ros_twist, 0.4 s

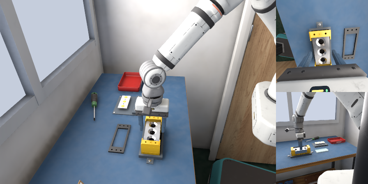R 514 349 870, 0 -1 -100, 96 28 0, 69. Camera 318 852 1371, 38 -76 -54, -90 -43 -3

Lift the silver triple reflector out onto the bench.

twist: {linear: {x: -0.001, y: -0.001, z: -0.046}, angular: {x: 0.00, y: 0.00, z: 0.00}}
gripper: {position: 0.069}
